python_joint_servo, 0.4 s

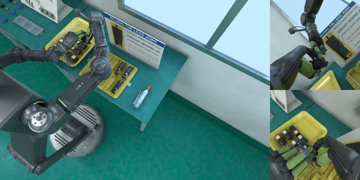R joints 90 10 -87 57 102 -73 34, 547 41 960, -55 22 -81, 81 37 -45, 27, tips 15 25 124, 24 67 125, 7 67 125, -10 41 57, -21 41 51. L joints 34 31 -59 122 -33 -62 59, 530 61 970, 81 -4 -59, -56 24 -79, 46, tips 14 -14 124, 23 -75 125, 6 -75 126, -10 -43 56, -22 -42 51. Torso joints 393. Base. Camera 145 -580 1797, 30 20 -93, 55 -84 0
right.servo_j([1.563, 0.177, -1.518, 0.998, 1.786, -1.278, 0.593])
right.gripper.move(0.027)
right.move_thumb(0.015, 0.025, 0.124)
right.move_index(0.024, 0.067, 0.125)
right.move_middle(0.007, 0.067, 0.125)
right.move_ring(-0.010, 0.041, 0.057)
right.move_little(-0.021, 0.041, 0.051)
left.servo_j([0.598, 0.542, -1.025, 2.136, -0.570, -1.086, 1.033])
left.gripper.move(0.046)
left.move_thumb(0.014, -0.014, 0.124)
left.move_index(0.023, -0.075, 0.125)
left.move_middle(0.006, -0.075, 0.126)
left.move_ring(-0.010, -0.043, 0.056)
left.move_little(-0.022, -0.042, 0.051)
torso.move(0.393)
base.move(0.000, 0.000, 0.000)

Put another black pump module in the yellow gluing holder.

right.servo_j([1.547, 0.176, -1.514, 0.969, 1.777, -1.272, 0.526])
right.gripper.move(0.012)
right.move_thumb(0.016, 0.040, 0.120)
right.move_index(0.023, 0.058, 0.123)
right.move_middle(0.006, 0.059, 0.123)
right.move_ring(-0.010, 0.043, 0.056)
left.servo_j([0.601, 0.565, -1.027, 2.226, -0.523, -1.159, 1.006])
left.gripper.move(0.049)
left.move_thumb(0.015, -0.014, 0.124)
left.move_index(0.023, -0.078, 0.125)
left.move_middle(0.006, -0.079, 0.125)
left.move_ring(-0.010, -0.041, 0.063)
left.move_little(-0.021, -0.040, 0.056)
